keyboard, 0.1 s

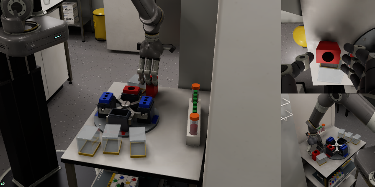R 34 703 1385, 0 100 0, -32 0 -95, 70, tips 0 -48 175, 30 46 178, 0 46 178, -30 46 178. Base. Camera 1637, -1 50 87, 100 2 0

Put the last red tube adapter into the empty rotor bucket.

> d1 f2
